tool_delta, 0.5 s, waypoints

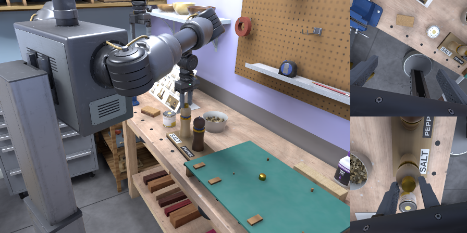R 55 524 1163, 0 100 0, -75 0 -67, 37. L -171 258 1373, 0 100 0, 72 0 -69, 110. Base. Camera 725, 0 45 89, 100 -1 0

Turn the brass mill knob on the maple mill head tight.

R500500501500500500463 L500501500 B500500500
